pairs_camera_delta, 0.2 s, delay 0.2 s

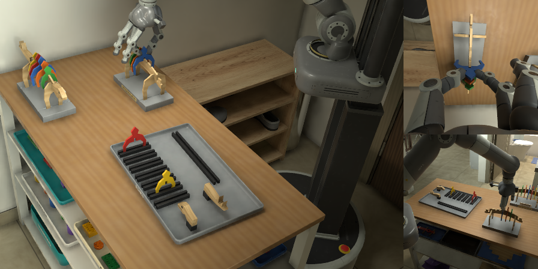R -207 -304 1885, -14 80 59, -80 26 -54, 17, tips 0 -23 175, 30 94 176, 0 18 177, -30 95 176. Camera 1127, 9 -78 -62

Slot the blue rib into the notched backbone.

position x=-1 y=+9 z=+7 grip=-15 thumb thumb_x=+0 thumb_y=+13 thumb_z=-5 index index_x=+0 index_y=+0 index_z=+0 middle middle_x=+0 middle_y=-20 middle_z=-8 ring ring_x=+0 ring_y=+0 ring_z=+0
